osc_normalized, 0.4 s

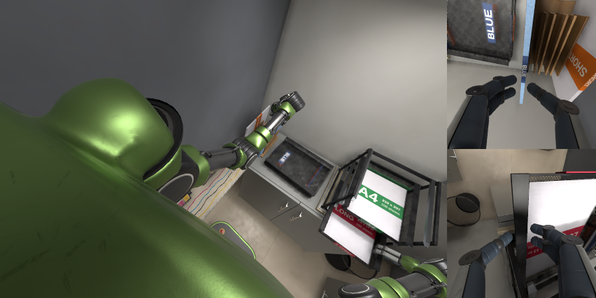R 582 -504 90, 19 36 -91, -15 93 34, 29, tips 0 -24 145, 12 23 146, -12 22 146. L 778 254 275, 37 -8 -93, -4 99 -10, 17, tips 0 18 145, 12 -16 146, -12 -16 146. Base. Camera 87 47 942, 39 38 -84, 70 -72 0

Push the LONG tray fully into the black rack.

[-0.546, 0.008, -0.050, -0.029, -0.017, -0.021, 0.53, 0.000, 0.000, 0.000, 0.000, 0.000, 0.000, 0.000, 0.000, 0.000, 0.000, 0.000, 0.000, 0.000, 0.000, 0.000, 0.73, 0.000, 0.000, 0.000, 0.000, 0.000, 0.000, 0.000, 0.000, 0.000, 0.000, 0.000, 0.000]
